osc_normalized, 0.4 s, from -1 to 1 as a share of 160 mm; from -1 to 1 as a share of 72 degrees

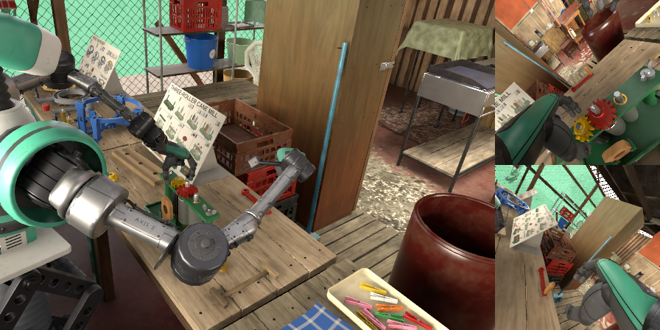R 602 -335 252, 31 26 -92, 70 58 40, 48, tips 15 15 124, 23 78 125, 6 78 125, -10 40 66, -21 39 59. L 469 -48 168, 1 1 -100, -95 31 -1, 58, tips 15 -10 124, 24 -83 126, 6 -83 125, -10 -41 62, -22 -40 57. Base. Camera -241 -866 840, 69 53 -49, 65 -76 8

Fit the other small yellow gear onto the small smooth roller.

[0.000, 0.000, 0.000, 0.000, 0.000, 0.000, -0.01, 0.000, 0.000, 0.000, 0.000, 0.000, 0.000, 0.000, 0.000, 0.000, 0.000, 0.000, 0.000, 0.000, 0.000, 0.000, 0.128, 0.261, 0.288, -0.029, -0.067, 0.001, -0.37, 0.000, 0.027, 0.000, 0.000, -0.026, 0.000, 0.000, -0.024, 0.000, 0.000, 0.001, 0.011, 0.004, -0.001, 0.014, 0.000, 0.000, 0.000]
